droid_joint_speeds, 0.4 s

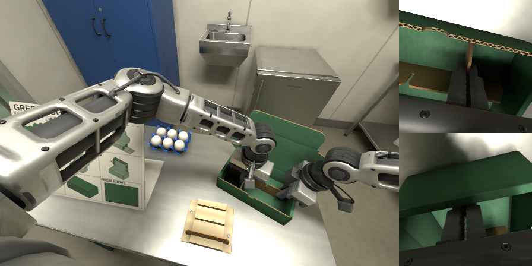R joints 90 46 -124 108 82 -43 -11, 404 -166 41, 7 25 -97, -96 29 0, 5. L joints 83 1 -112 78 87 -67 62, 414 -49 43, 0 -1 -100, 30 95 0, 2. Torso joints 476. Base. Head 16 45. Camera 118 22 532, 68 19 -71, 27 -96 0

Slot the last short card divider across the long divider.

[0.01, 0.00, 0.00, 0.01, 0.00, -0.01, 0.00, 0.81, 0.01, 0.00, 0.00, 0.01, 0.00, 0.00, 0.00, 0.82, 0.000, 0.000, 0.000, 0.000, 0.00, 0.00]
